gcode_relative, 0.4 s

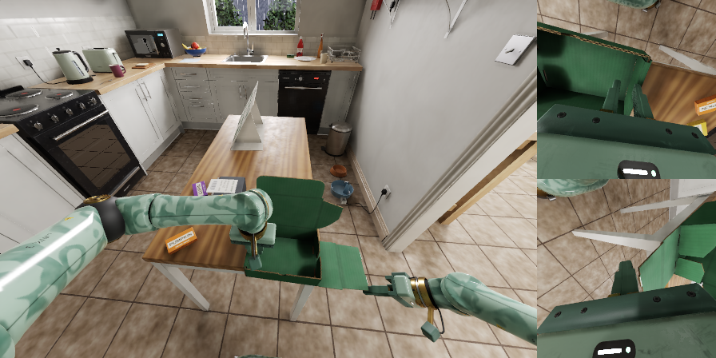R 349 -275 -18, 16 69 -70, 2 71 70, 0. L 396 71 84, 6 2 -100, 1 100 2, 22. Base. Camera 155 7 596, 73 7 -68, 10 -100 0

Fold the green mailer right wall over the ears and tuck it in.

T1 G91 G1 X4.0 Y11.1 Z33.1 A1.6 B0.0 C0.0 S3.5
T2 G91 G1 X0.0 Y0.0 Z0.0 A0.0 B0.0 C0.0 S22.2
